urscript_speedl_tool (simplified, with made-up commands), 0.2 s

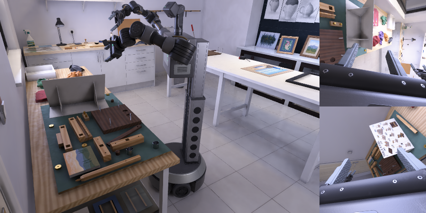R -393 144 1819, -53 50 -68, -7 78 62, 110. L -297 252 1202, -67 52 54, -10 -77 62, 66. Base. Camera 736, 1 43 90, 100 -1 0

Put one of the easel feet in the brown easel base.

right: speedl(in_tool([0.000, 0.000, 0.000, 0.00, 0.00, 0.00]), a=5)
right: rq_move(0)
left: speedl(in_tool([-0.064, -0.267, 0.012, 0.43, -0.21, -0.02]), a=5)
left: rq_move(102)
set_base([0.000, 0.000, 0.00])
